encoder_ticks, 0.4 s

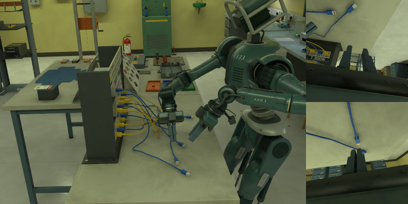R joints 64 -1 -71 74 72 -69 -25, 457 176 948, -1 54 -84, -100 -2 0, 3. L joints 107 96 -104 128 79 -59 19, 422 368 1058, 57 -15 -81, 26 97 1, 25. Torso joints 443. Base. Camera 696 1397 1615, -12 -92 -37, -99 14 -3
2773,2039,1235,2886,2872,1263,1764,3,3268,3141,861,3500,2944,1376,2268,25,443,0,0,2048

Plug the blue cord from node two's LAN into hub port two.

2742,1993,1214,2809,2845,1310,1730,6,3268,3141,861,3499,2944,1376,2268,25,443,0,0,2048
